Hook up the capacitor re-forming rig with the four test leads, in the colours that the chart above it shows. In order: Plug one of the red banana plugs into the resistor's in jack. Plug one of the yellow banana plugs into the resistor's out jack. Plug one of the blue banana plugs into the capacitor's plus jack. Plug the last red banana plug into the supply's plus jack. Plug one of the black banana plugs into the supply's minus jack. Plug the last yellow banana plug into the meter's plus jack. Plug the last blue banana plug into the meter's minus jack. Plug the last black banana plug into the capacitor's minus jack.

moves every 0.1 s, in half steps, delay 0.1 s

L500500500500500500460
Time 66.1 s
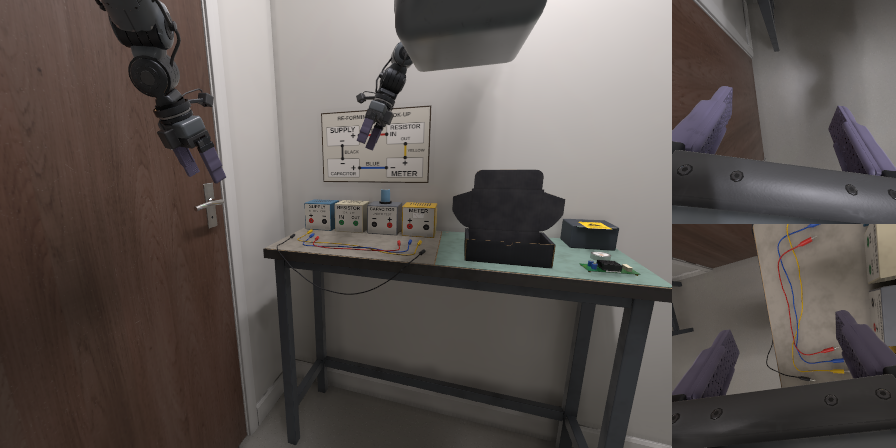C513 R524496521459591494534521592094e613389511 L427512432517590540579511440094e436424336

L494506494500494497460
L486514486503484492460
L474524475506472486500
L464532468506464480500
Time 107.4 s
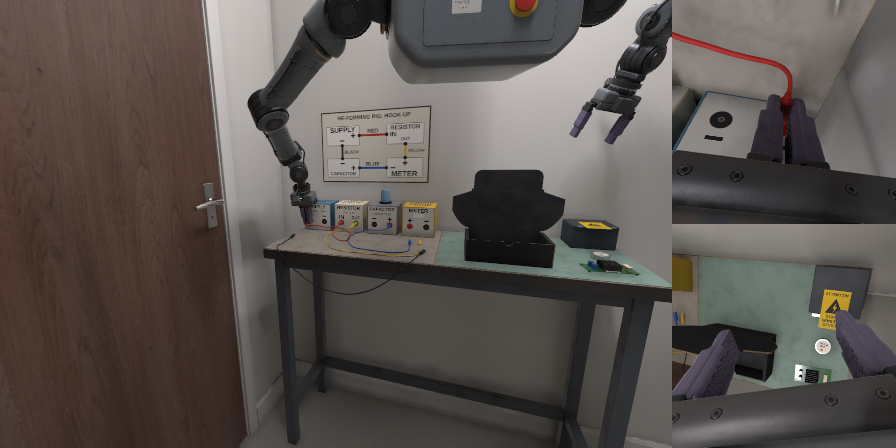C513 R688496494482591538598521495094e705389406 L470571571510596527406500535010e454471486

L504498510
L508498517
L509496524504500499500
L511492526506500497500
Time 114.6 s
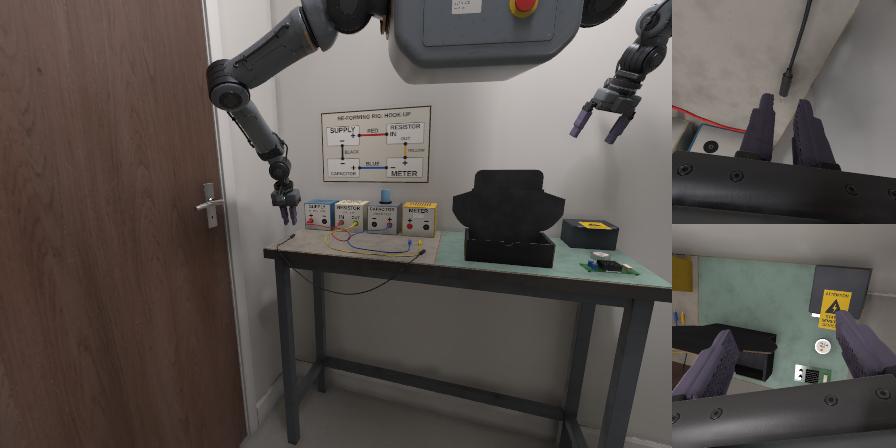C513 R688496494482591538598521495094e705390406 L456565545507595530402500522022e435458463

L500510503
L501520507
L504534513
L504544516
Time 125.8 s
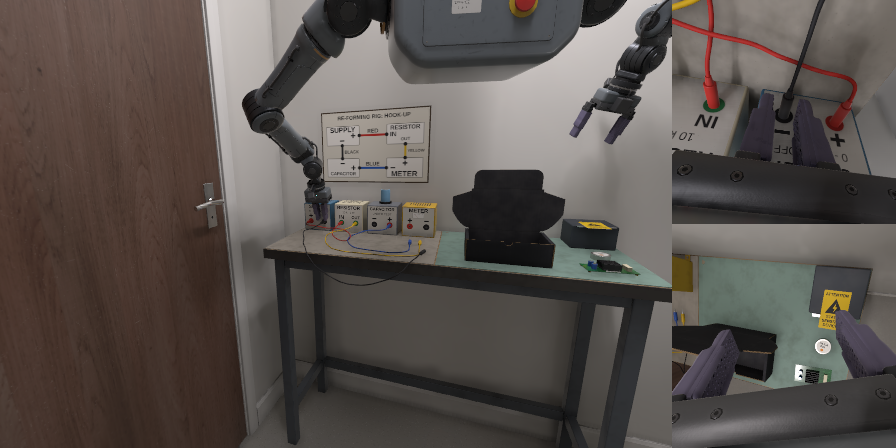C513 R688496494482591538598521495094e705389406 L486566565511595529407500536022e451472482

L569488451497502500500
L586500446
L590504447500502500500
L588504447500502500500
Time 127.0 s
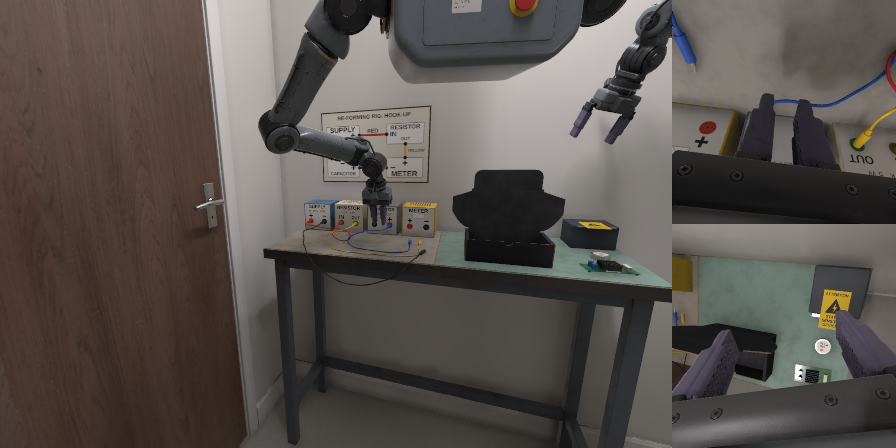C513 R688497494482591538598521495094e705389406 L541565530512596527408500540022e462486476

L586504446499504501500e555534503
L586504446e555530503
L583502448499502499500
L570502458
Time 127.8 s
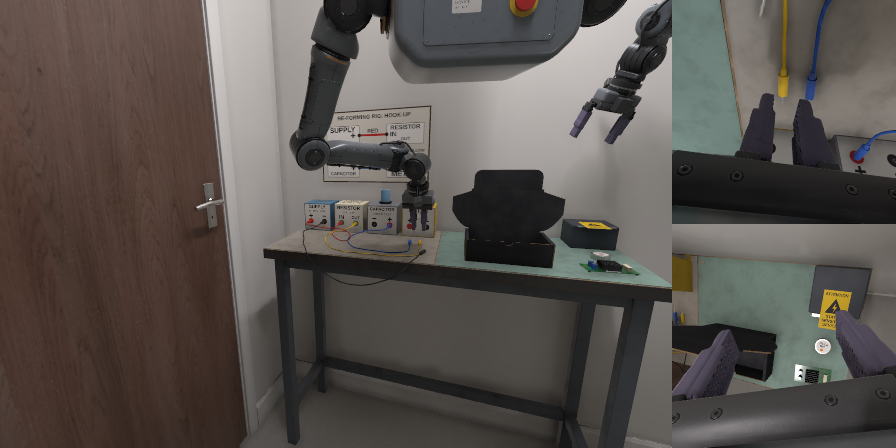C513 R688496494482591538598521495094e705389406 L569566512512596526409500542022e483498475

hold
hold
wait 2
L501500501
hold
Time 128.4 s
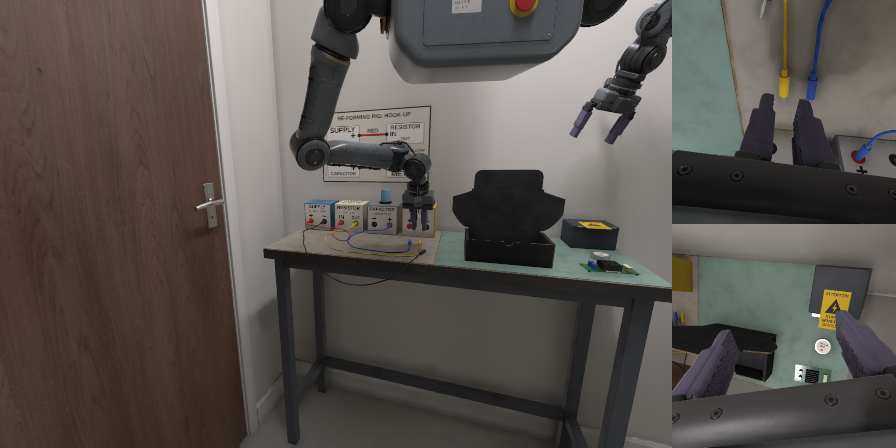C513 R688496494482591538598521495094e705389406 L569566512512596526410500543022e483498475

hold
hold
L503510503500494500500
L504522507500486500500
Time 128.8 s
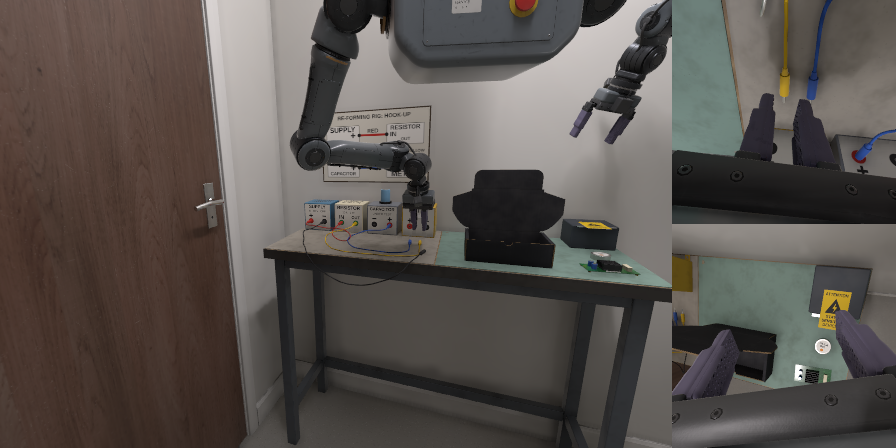C513 R688496494482591538598521495094e705389406 L570566512512596526409500543022e483498475

L505532511500482500500
L504538513500482500500
L503538509500488500500
L503534503500494500500
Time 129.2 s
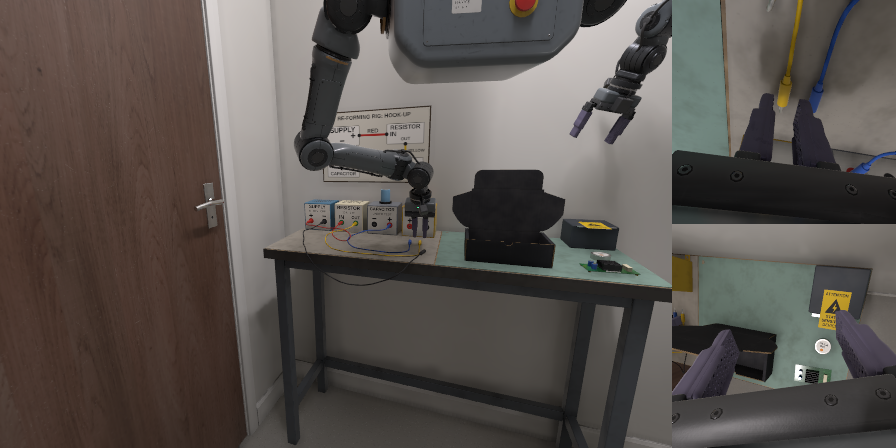C513 R688496494482591538598521495094e705389406 L571574515509596527405500531022e485498477

L500530500
L500522500e501492516
L499512501e501494513
hold
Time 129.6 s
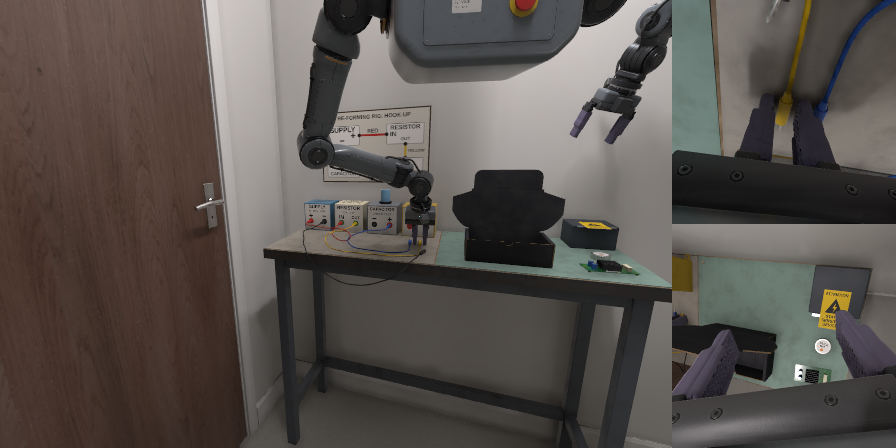C513 R688496494482591538598521495094e705389406 L571579515508596527404500529022e486497479

hold
L501500499500500500478
hold
L500500500
hold
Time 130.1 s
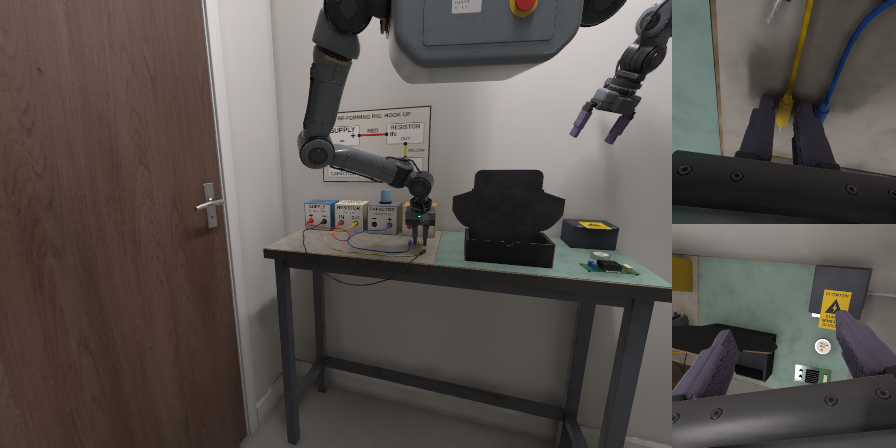C513 R688496494482591538598521495094e705389406 L571580515508596527404500529022e486497480

hold
hold
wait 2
L499486501500502500500
L496472507
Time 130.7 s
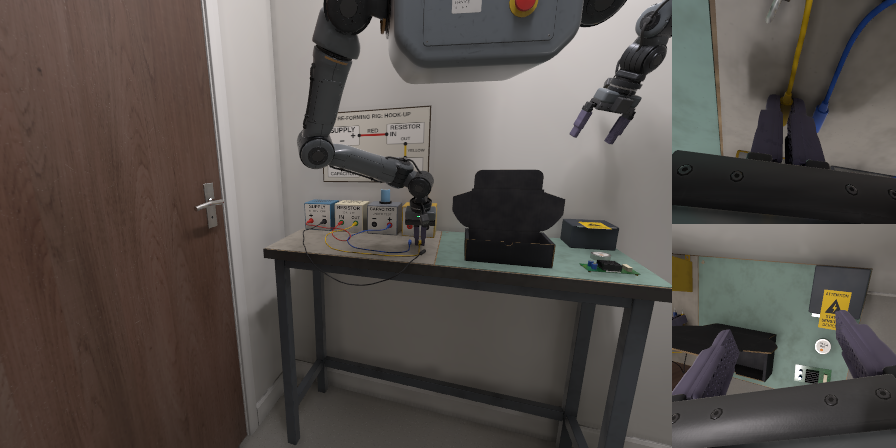C513 R688496494482591538598521495094e705389406 L571580515508596527404500529010e486497480

L484466529500504500500
L473466550500508500500
L470476564500508500500
L474488566499506501500
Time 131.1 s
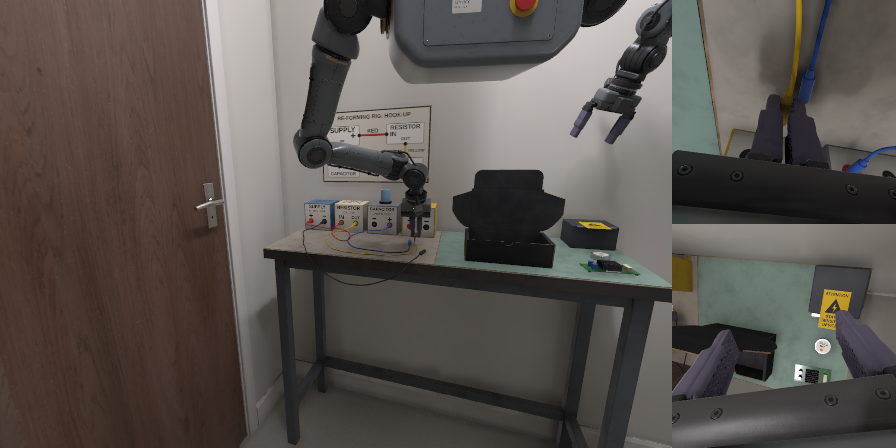C513 R688496494482591538598521495094e705389406 L567572521510596527406500533010e484496479

L489496552
L502498537
L505502517
L503500506
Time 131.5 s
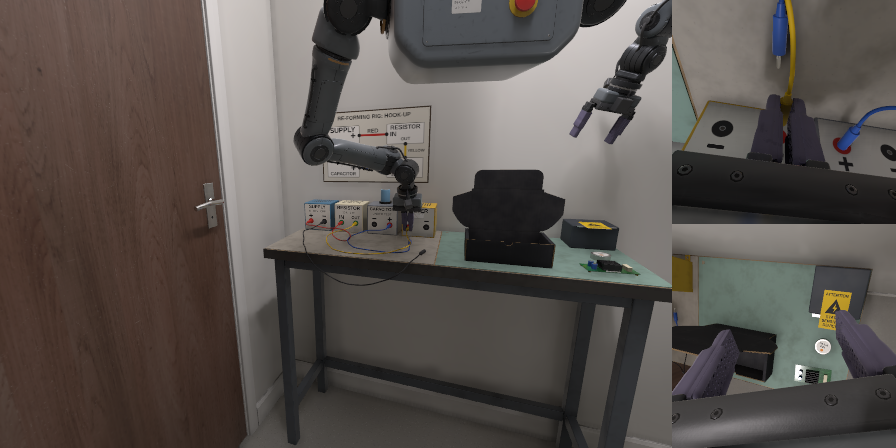C513 R688496494482591538598521495094e705389406 L564571532510596526406500535010e485495483

hold
hold
L501500504
L503500509
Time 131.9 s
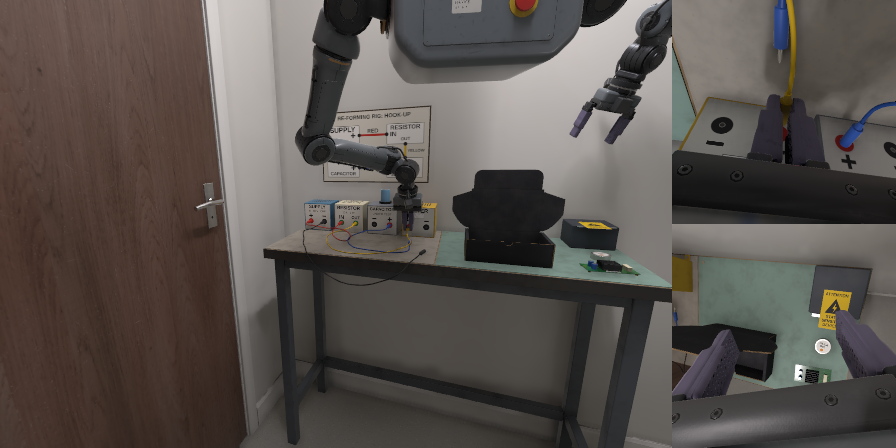C513 R688496494482591538598521495094e705389406 L565571533510596526406500535010e486495484

L504498510e503494511
L504498510
hold
hold
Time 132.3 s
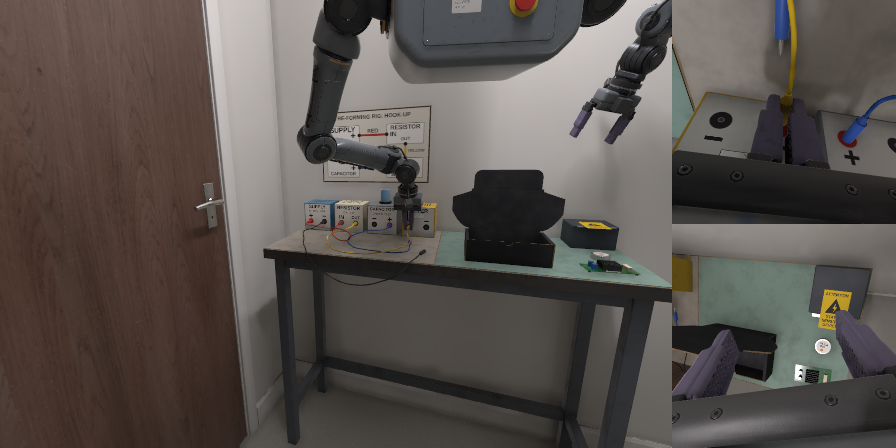C513 R688496494482591538598521495094e705389406 L565571535510596526406500535010e487494485

hold
L504500510
L507500516501500499500
L509498521504500499500
L509494524506500497500
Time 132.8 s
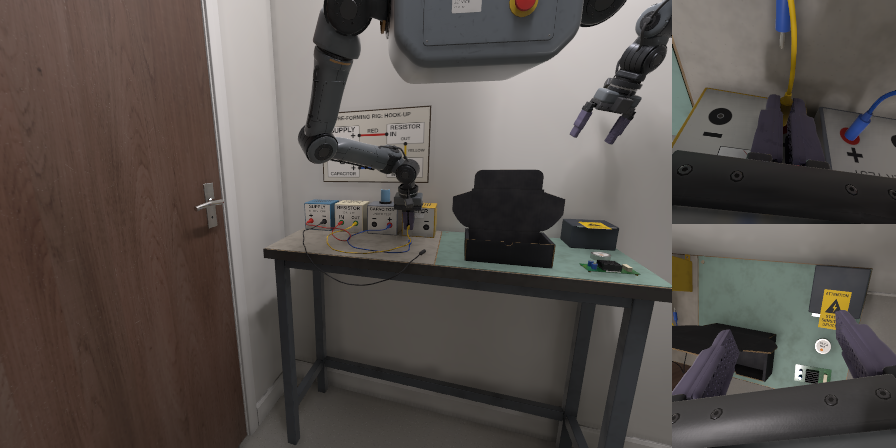C513 R688497494482591538598521495094e705389406 L566571537510596526406500535010e488494486

L512490530507500496500
L512488533510500496500
L512486530
L509488527
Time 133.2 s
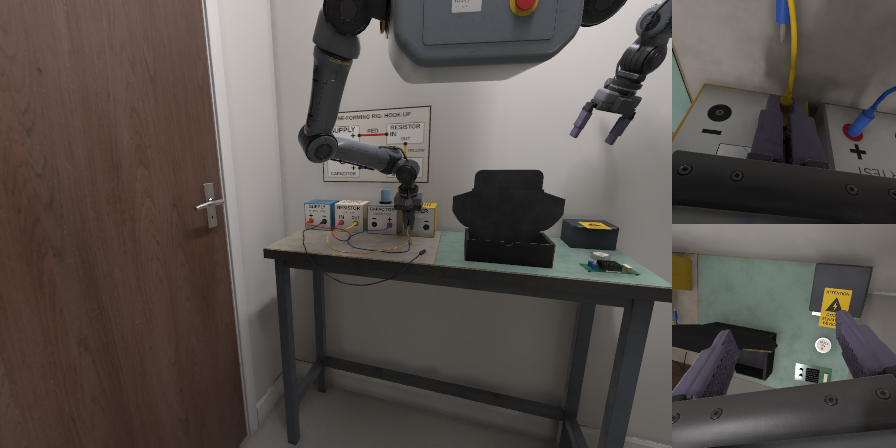C513 R688497493482591538598521495094e705389406 L566571538510595528407500536010e488493487

L505492514501500499500
L500498500497500500500
L500500497
L500500497500500500500
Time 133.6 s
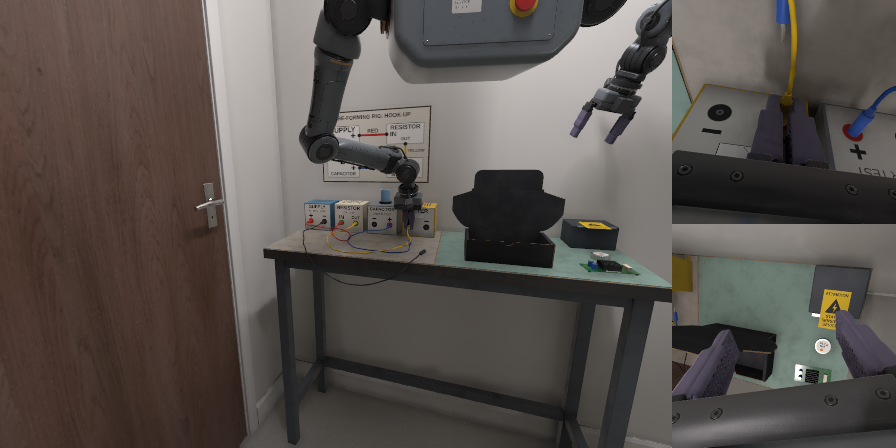C513 R689496494482591538598521495094e705389406 L566571538510596526407500536010e489494487

hold
hold
L500500497500500500512
hold
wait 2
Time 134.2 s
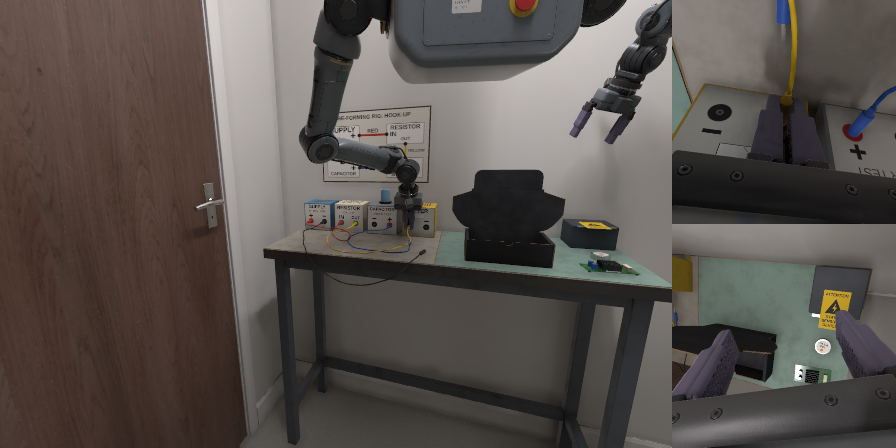C513 R688496494482591538598521495094e705389406 L566571538510596527407500535010e488494486

hold
hold
L499498501
L497488494
L495474486
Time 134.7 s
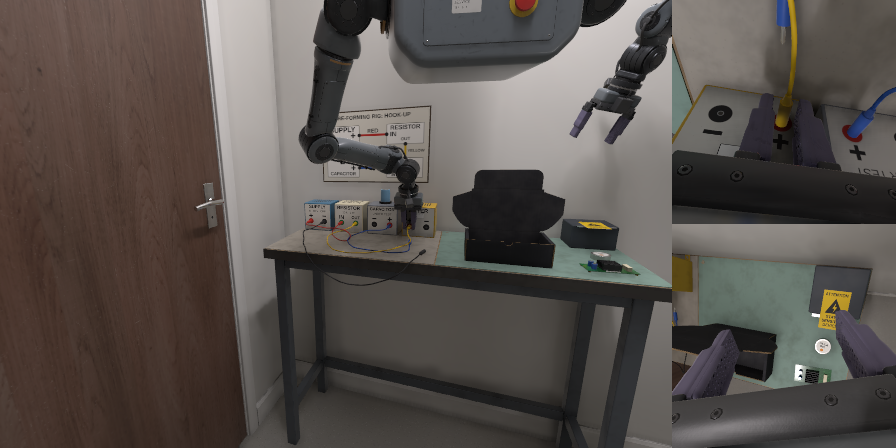C513 R688496494482591538598521495094e705389406 L566571538510596526407500536022e488494486

L492466466
L490468446500498500500e481510474
L488486426500496500500e473510465
L487504419e468508461
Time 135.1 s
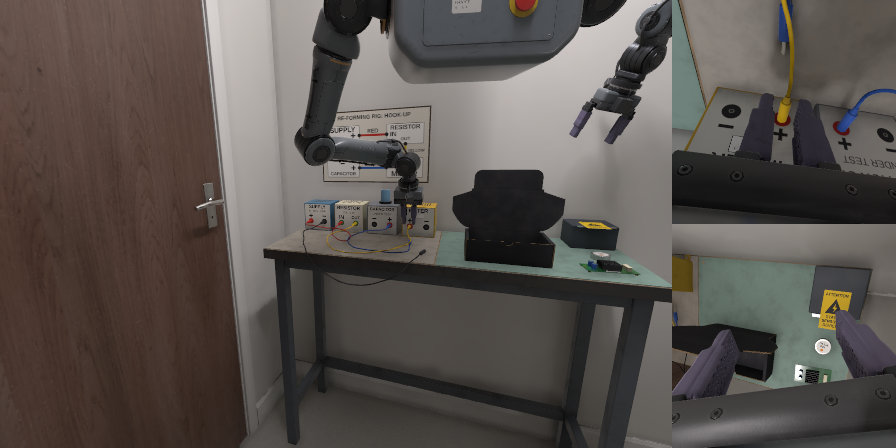C513 R688496494482591538598521495094e705389406 L565564530510596527406500535022e485495482

L490510435500498500500
L495508460500498500500
L498504483
hold
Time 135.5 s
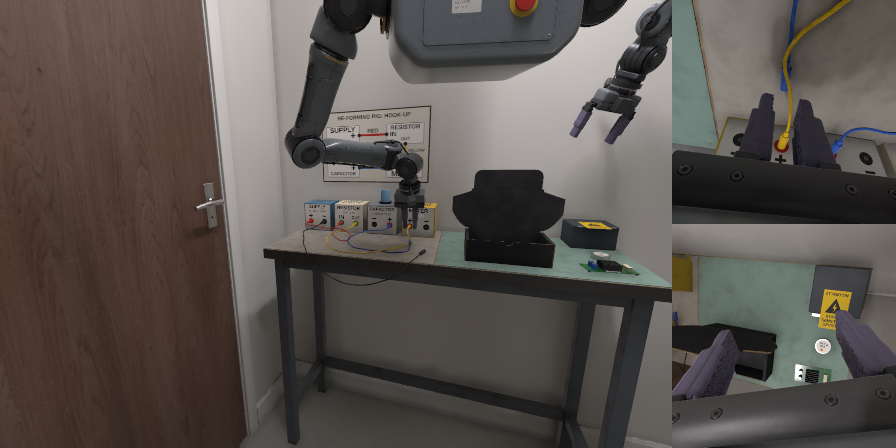C513 R688496494482591538598521495094e705389406 L563565516509596527406500533022e479496475

hold
L514502500500496500500
L530506499500492500500
L542516498500488500500
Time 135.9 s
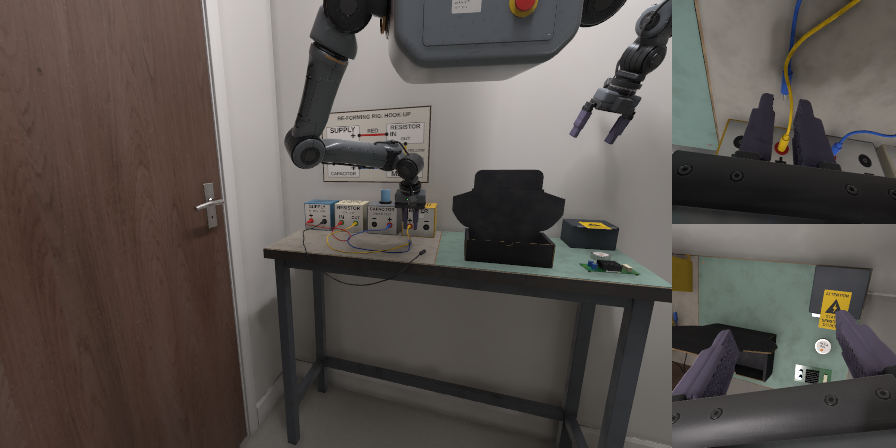C513 R688497494482591538598521495094e705389406 L563566516509596527405500532022e480497475

L541530500500488500500
L525540501
L504544502500498500500
L480530505
